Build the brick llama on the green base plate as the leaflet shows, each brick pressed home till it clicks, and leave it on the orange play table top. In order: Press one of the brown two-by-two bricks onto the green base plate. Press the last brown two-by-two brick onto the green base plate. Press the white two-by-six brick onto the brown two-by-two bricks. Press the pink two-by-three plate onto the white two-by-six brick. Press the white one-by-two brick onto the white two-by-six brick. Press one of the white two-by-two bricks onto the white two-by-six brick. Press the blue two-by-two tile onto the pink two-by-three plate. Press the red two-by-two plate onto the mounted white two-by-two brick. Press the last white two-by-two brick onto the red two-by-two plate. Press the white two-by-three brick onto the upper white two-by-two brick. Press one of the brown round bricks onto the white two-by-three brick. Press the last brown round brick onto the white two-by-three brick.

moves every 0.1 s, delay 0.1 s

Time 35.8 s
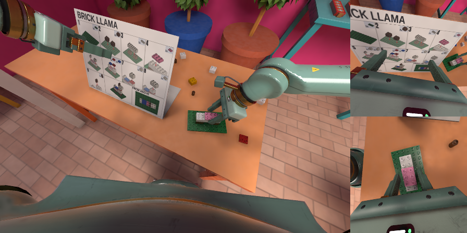C562 R532604304460591502507500600046e617533274 L440553337541571558582500442110e369555269

R502487501e502490497
R506478502500502500516
R520481509500508500500
R536491517500514500500
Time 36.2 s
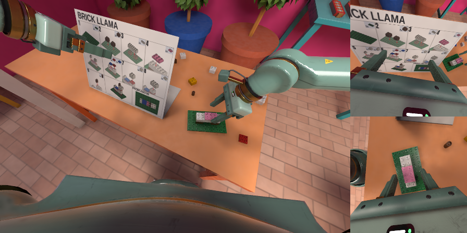C562 R534598305460591504509500600062e619530272 L440554337541571558582500442110e369555269

R545501521500517500500
R547508522500518500500
R547511522500518500500
R547512522501517500500
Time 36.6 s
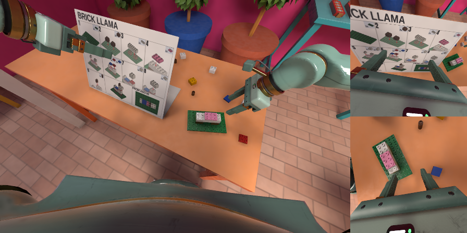C562 R553599314461591513534501594062e626531261 L440554337541571558582500442110e369555269

R547512521501517500500
R545511520500517499500e506502487
R536508517500514499500e503500493
R526505513500510500500
